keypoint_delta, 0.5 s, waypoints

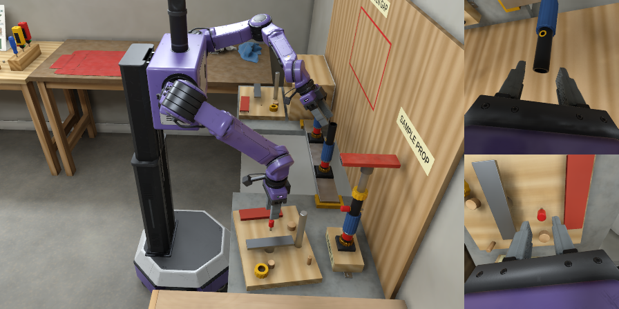R 142 891 879, 0 100 0, -22 0 97, 35. L 355 734 1199, 59 75 -30, 46 0 89, 52. Base. Camera 1808, 1 60 80, 100 -1 0

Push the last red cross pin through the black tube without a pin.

R501553500 L528533486 B500500500
